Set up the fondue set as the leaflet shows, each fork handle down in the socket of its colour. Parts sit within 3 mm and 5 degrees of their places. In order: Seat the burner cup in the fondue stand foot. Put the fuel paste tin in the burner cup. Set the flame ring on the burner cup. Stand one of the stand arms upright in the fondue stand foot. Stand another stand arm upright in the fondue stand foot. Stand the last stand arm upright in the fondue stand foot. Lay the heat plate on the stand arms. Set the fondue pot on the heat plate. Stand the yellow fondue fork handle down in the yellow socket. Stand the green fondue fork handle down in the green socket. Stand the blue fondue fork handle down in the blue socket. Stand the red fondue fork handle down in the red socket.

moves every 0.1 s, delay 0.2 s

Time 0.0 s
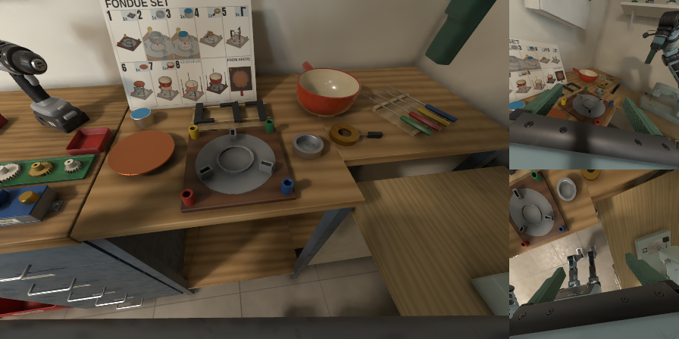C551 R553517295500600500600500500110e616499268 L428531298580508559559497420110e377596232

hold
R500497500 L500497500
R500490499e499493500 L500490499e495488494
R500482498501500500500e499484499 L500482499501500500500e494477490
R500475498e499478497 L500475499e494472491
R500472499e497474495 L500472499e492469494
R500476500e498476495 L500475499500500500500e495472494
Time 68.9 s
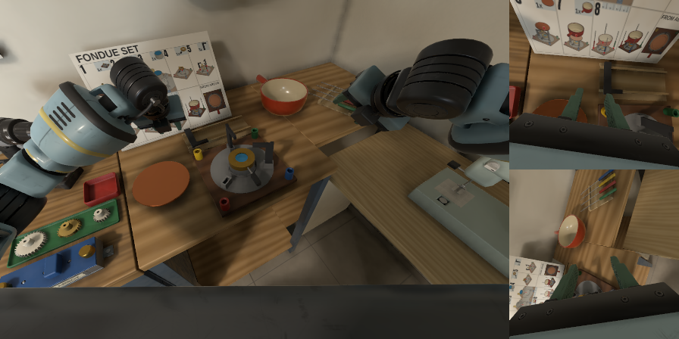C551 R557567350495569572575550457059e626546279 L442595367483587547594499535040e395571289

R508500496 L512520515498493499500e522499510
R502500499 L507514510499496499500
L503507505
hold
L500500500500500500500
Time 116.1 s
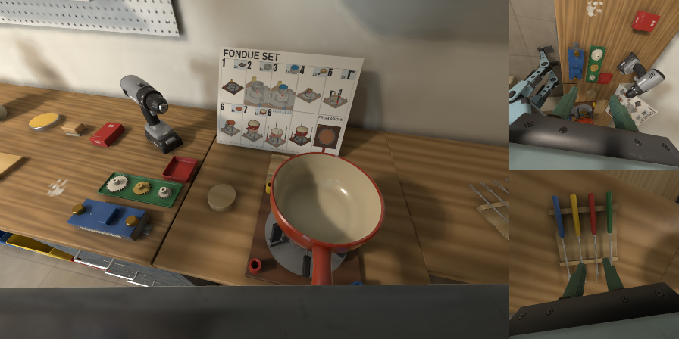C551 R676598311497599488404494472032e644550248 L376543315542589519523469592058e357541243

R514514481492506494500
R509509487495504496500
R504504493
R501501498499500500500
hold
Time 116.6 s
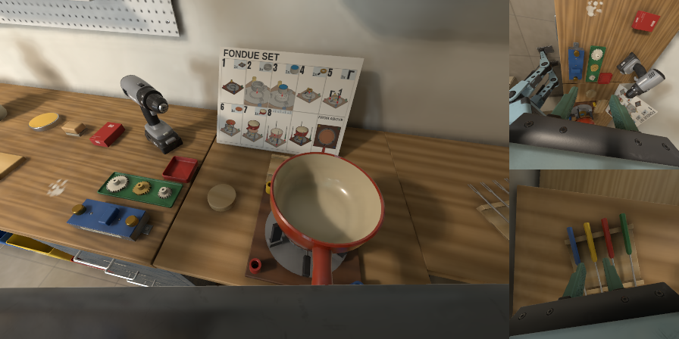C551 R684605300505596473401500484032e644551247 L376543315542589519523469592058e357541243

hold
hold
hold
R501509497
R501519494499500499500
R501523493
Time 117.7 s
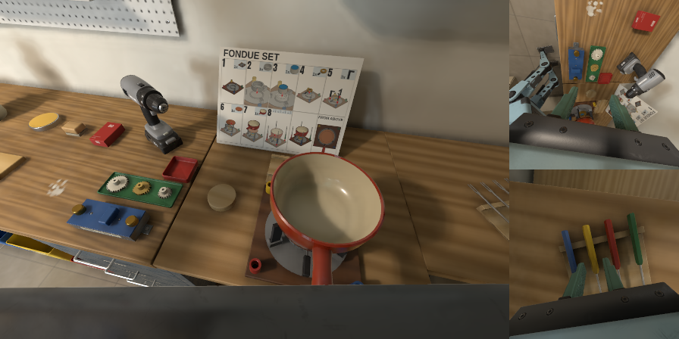C551 R685616297505596472401501484032e644553245 L376543315542589519523469592058e357541243

R500507498
hold
hold
R500500500500500500468
hold
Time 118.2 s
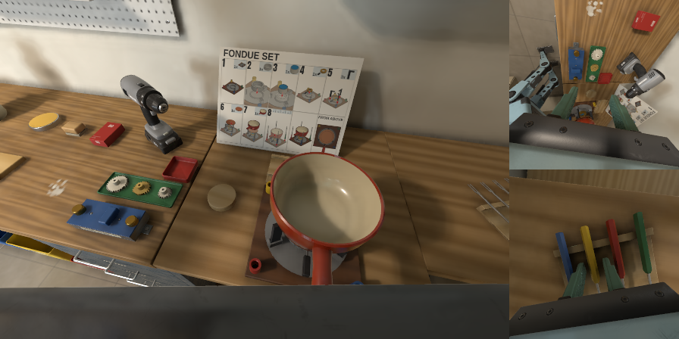C551 R685622295505596472401501484032e644554244 L376543315542589519523469592058e357541243

hold
hold
hold
hold
R500489500
R499478502500499501500
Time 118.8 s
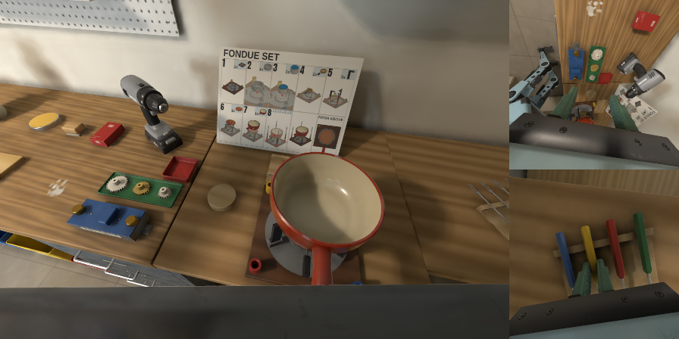C551 R685622295505596472401501484012e644555244 L376543315542589519523469592058e357541243

R492472512502496504500
R483473522503493508500
R473479527504491511500
R465484527505489512500
R459488524505488513500
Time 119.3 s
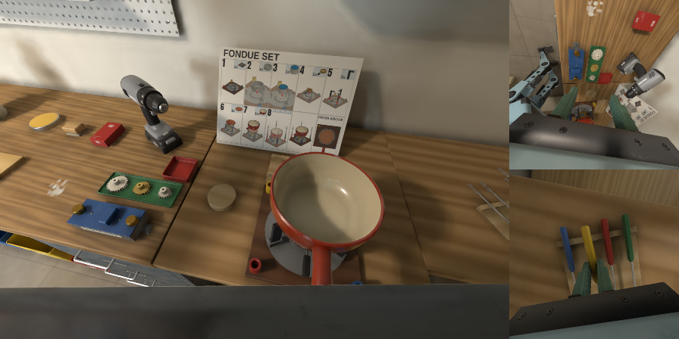C551 R681611300501597475403495478012e644553246 L376543315542589519523469592058e357541243

R455489520505489513500
R453490519506489513500
R452491517506489513500
R452492516505489514500e498501503
R452493515505489514500e498500505
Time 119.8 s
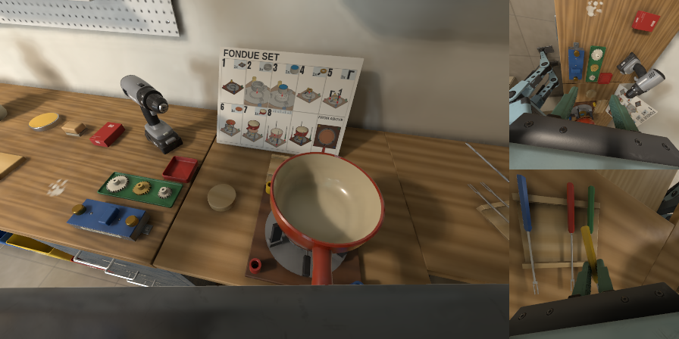C551 R659603313482597483413476456012e643553249 L376543315542589519523469592058e357541243

R451493515506489513500
R451493514506489513500
R451493512505489513500
R451493512505489513500
R451493511506489513500
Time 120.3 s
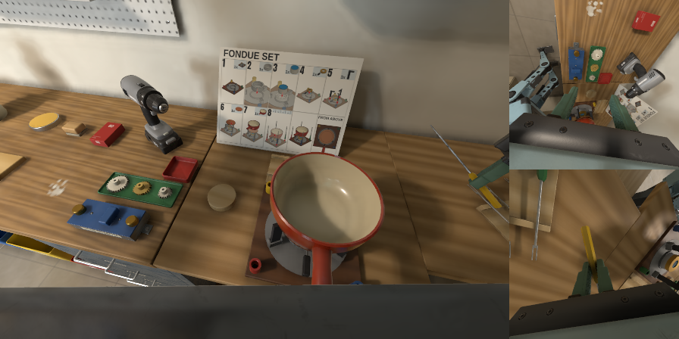C551 R631599321462591487433463436012e642554252 L376543315542589519523469592058e357541243

R451494510506488513500
R450494510505488513500
R450494510505489513500
R451494509505489513500
R451494508506489513500
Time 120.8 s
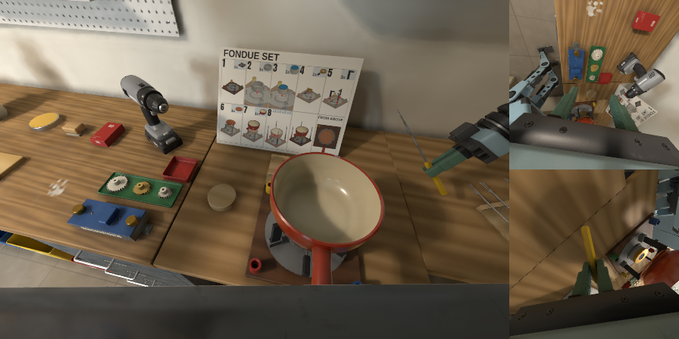C551 R604596327443581485459457420012e638560259 L376543315542589519523469592058e357541243

R451495508506489513500
R451495507505489513500
R451495507505489513500
R451495506506488513500
R451496504505488513500
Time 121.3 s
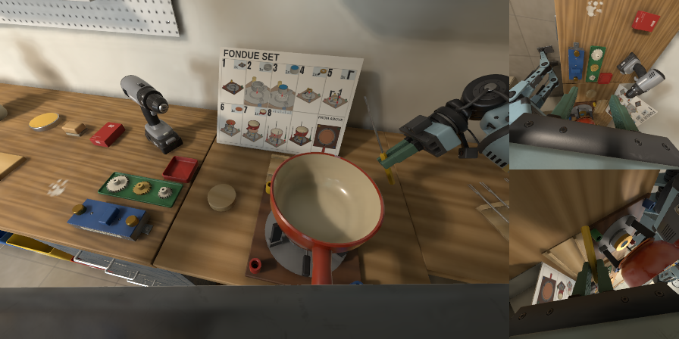C551 R576593332429567479488459409012e630567268 L376543315542589519523469592058e357541243

R451496504505489513500
R451497503506489513500e475511519
R451497502506489513500
R452498501505489513500
R452499500505489513500
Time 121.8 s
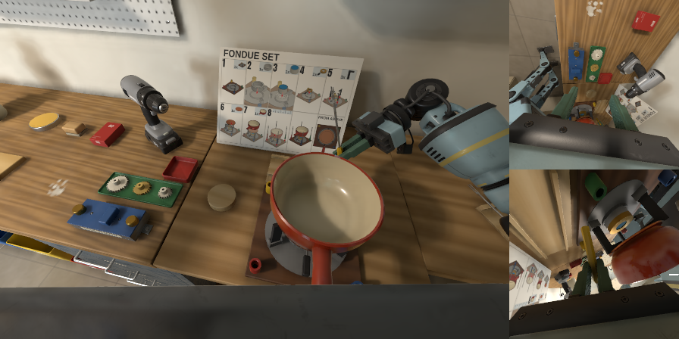C551 R549590334420551468518470406012e617575280 L376544315542589519523469592058e357541243

R452500498506489512500
R453502495506489512500
R459504490505490512500
R466506487504491510500
R476506489503493508500
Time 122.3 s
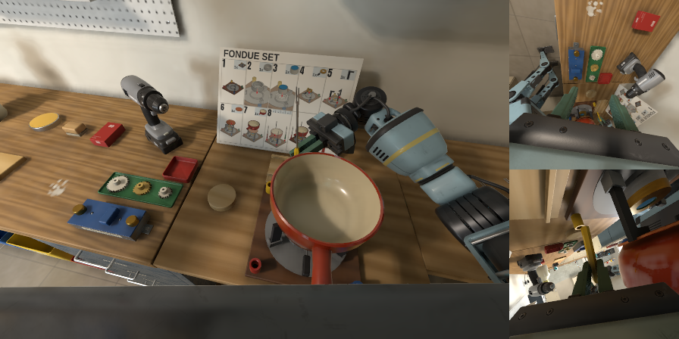C551 R522590334418535455544488411012e599582289 L376544315542589519523469592058e357541243

R484504492502496505500
R493502495501498502500
R498501498
hold
hold
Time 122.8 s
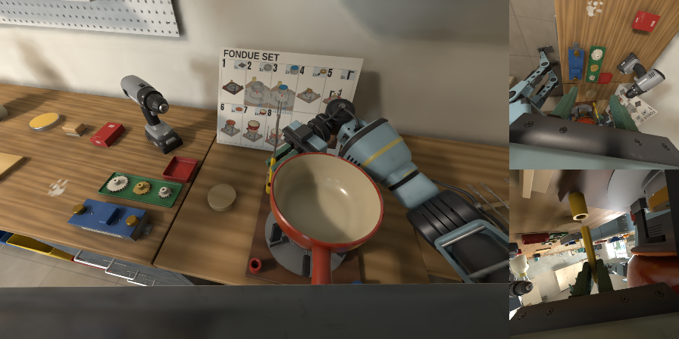C551 R510592328419527447554498416012e591587290 L376544315542589519523469592058e357541243

hold
R500504501501500500500
R500509501502501500500
R500510501
R500508500
R500509500
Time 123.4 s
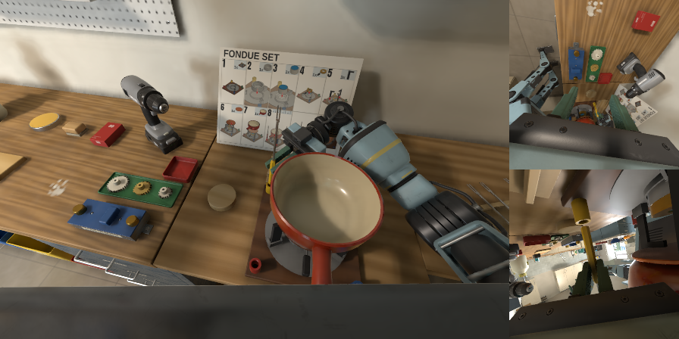C551 R510595329419528448554500416012e590587290 L376544315542589519523469592058e357541243

R500511500
R500511500
R500511500
R500512500
R500510500
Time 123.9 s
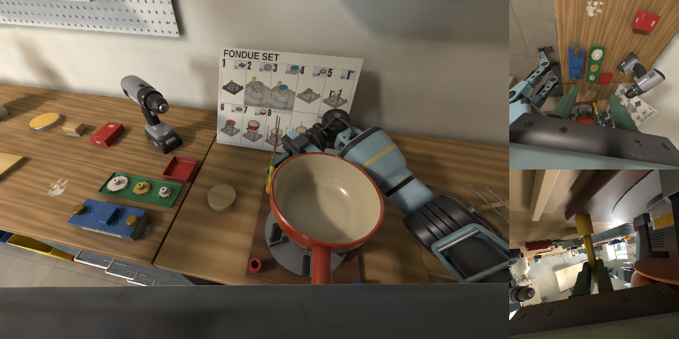C551 R510601329419528448554500416012e590589289 L376544315542589519523469592058e357541243

R500505500
hold
R500501500
hold
R500501500500500500516
hold
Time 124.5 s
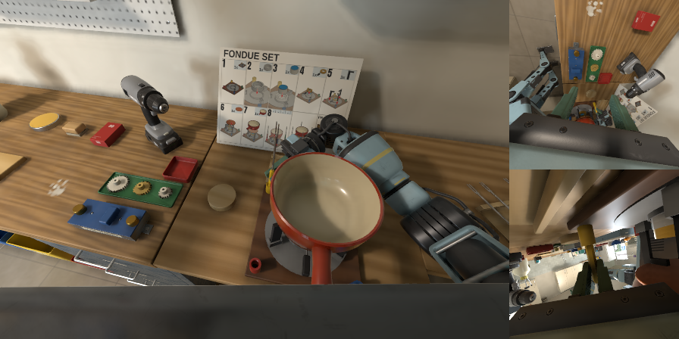C551 R510604329419528448554500416012e589590288 L376544315542589519523469592058e357541243

hold
hold
hold
hold
R509496506
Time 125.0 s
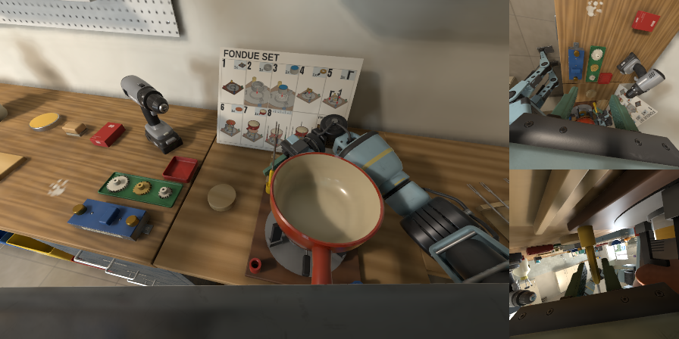C551 R510604329419528448554500416028e589590288 L376544315542589519523469592058e357541243

R519493512500500499500
R529491514499504497500
R536492513497508494500
R540491509496511491500
R541492505495513489500
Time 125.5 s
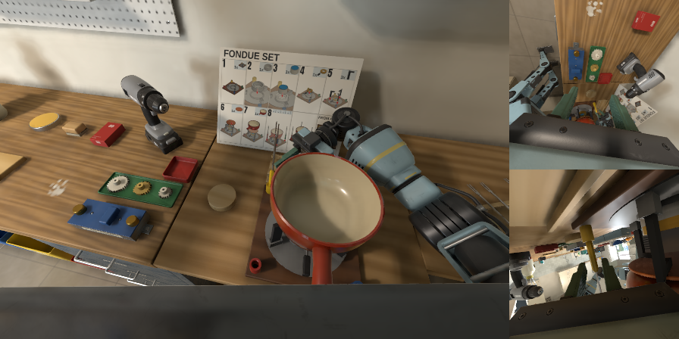C551 R519601333418530451550497414028e592587289 L376544315542589519523469592058e357541243

R542493500495513489500
R542494497495513489503
R542494494495514489500
R542495493495514489500
R543495491495513489500
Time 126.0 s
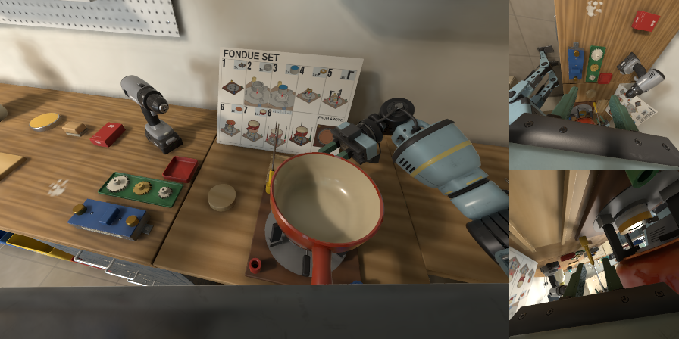C551 R542597335416544469525480405031e612582281 L376544315542589519523469592058e357541243

R543496490495513489500
R542496490495513489500
R542496490495513489500
R542497488495513489500
R543497488495513489500
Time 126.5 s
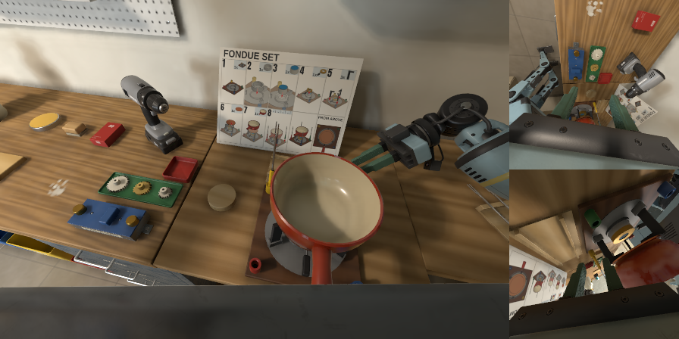C551 R566595329421559485495469405031e630573266 L376544315542589519523469592058e357541243

R543497488495513489500
R543498487495513489503
R543499486495513489500
R543498486495514489500
R543499485495514489500
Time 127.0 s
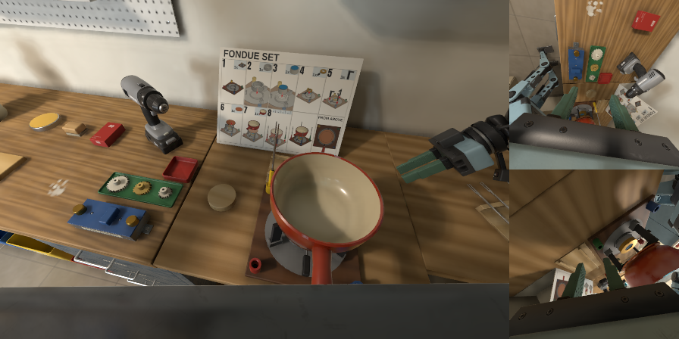C551 R590593322433574498464465414034e641561250 L376544315542589519523469592058e357541243

R543499485495513489500
R543500485495513489500
R543500485495513489500
R543501484495513488500
R543501483495513488500
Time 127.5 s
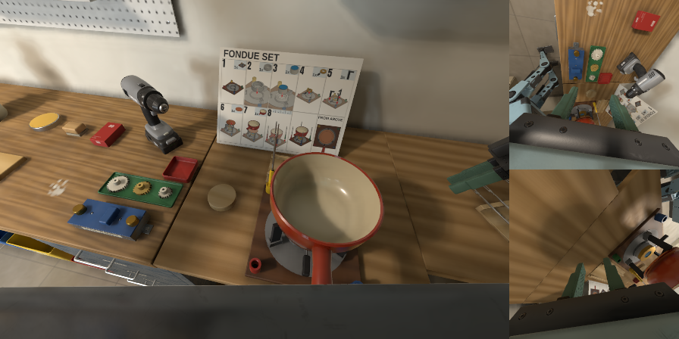C551 R614593314450587506436468430034e647547235 L376544315542589519523469592058e357541243

R544502483495514489500
R543503483495514489500e499485484
R543505483495513489500e499489487
R543507482495513489500
R542508482495513488500
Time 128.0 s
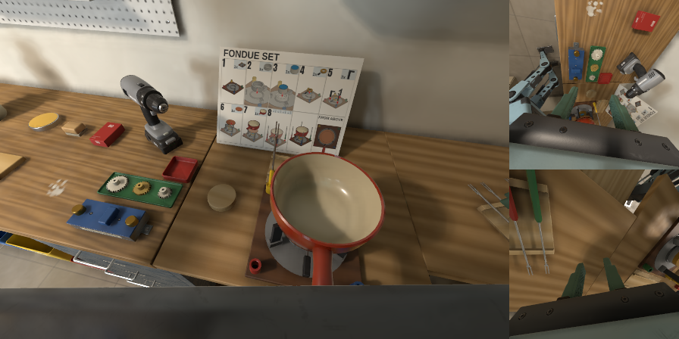C551 R638593304472596507415478453034e647534224 L376543315542589519523470592058e357541243

R539514483494513489500
R533517486495513489500
R526520488496511490500
R518518492497508493500
R512512495498505495500
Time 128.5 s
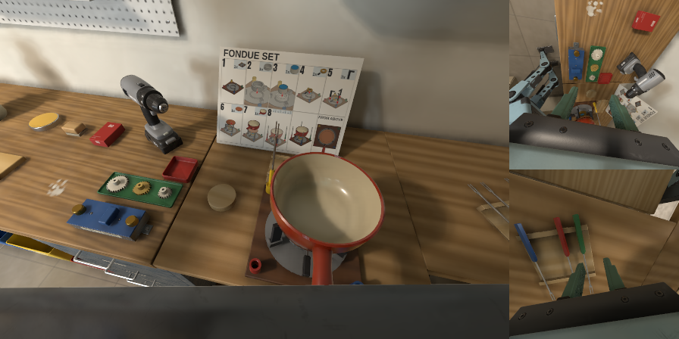C551 R659601295494600502403494477034e646530221 L376543315542589519523469592058e357541243

R505506497
R501502499500501499500
hold
hold
hold
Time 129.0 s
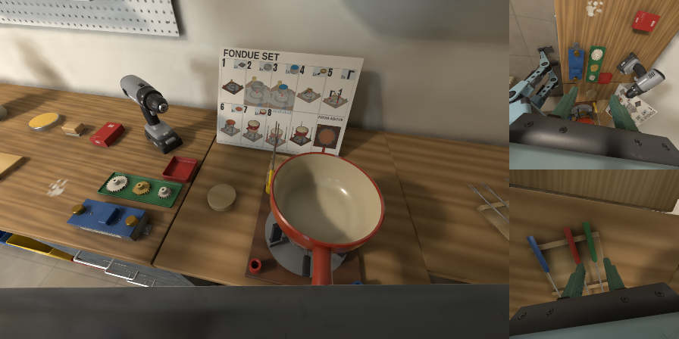C551 R664605293500600500401500484034e646530221 L376543315542589519523469592058e357541243

R500510500
R501519500
R501523500
R501521500
R500519500
R499517500
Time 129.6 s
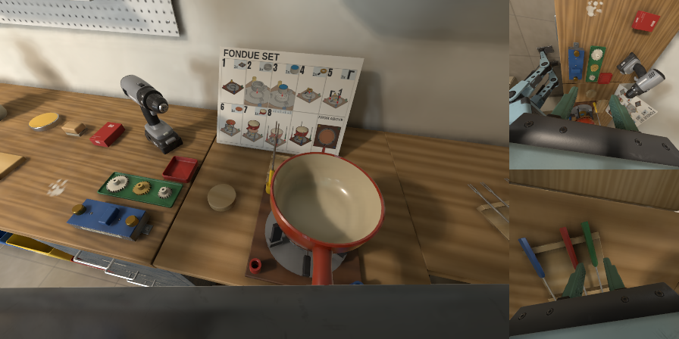C551 R664612293500600500401500484034e647532222 L376543315542589519523469592058e357541243

R500515500
R500513500
R500508500
hold
hold
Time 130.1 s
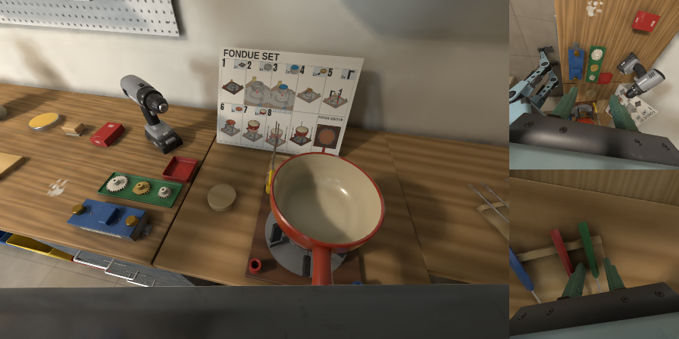C551 R664621293500600500401500484034e647535225 L376543315542589519523469592058e357541243

R500499500500500500466
hold
R500500500
hold
hold
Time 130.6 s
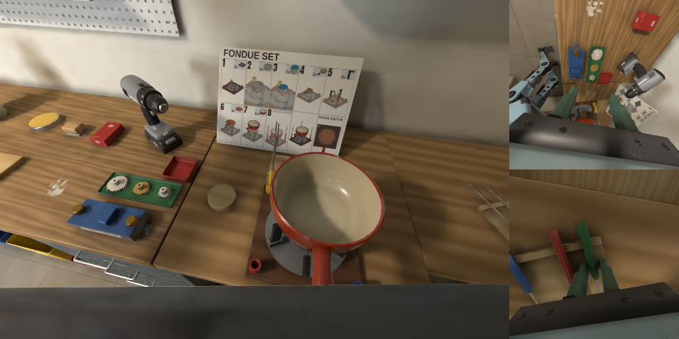C551 R664622293500600500401500484016e647535225 L376543315542589519523469592058e357541243

hold
R500488501
R498477504500499501500
R492475516503496504500
R484480529506492507500
R479486537508489509500
